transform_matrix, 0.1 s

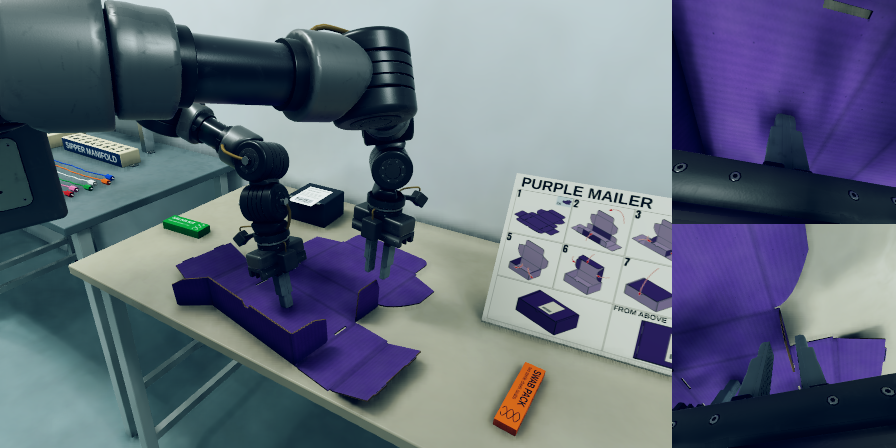R 605 -227 101, -7 0 -100, 7 -100 0, 26. L 477 -101 17, 2 -24 -97, 100 6 1, 0. Base. Camera 39 -705 567, 61 65 -45, 73 -68 2
right matrix: 0.995 0.069 -0.068 0.605 0.070 -0.998 -0.001 -0.227 -0.068 -0.004 -0.998 0.101; gripper: 0.026
left matrix: -0.058 0.998 0.021 0.477 0.969 0.061 -0.240 -0.101 -0.241 0.006 -0.970 0.017; gripper: 0.000
base: 0.000 0.000 0.000

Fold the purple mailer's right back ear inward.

right matrix: 0.995 0.078 -0.068 0.607 0.078 -0.997 -0.001 -0.225 -0.068 -0.004 -0.998 0.081; gripper: 0.022
left matrix: -0.045 0.995 0.091 0.477 0.969 0.066 -0.237 -0.100 -0.241 0.078 -0.967 0.007
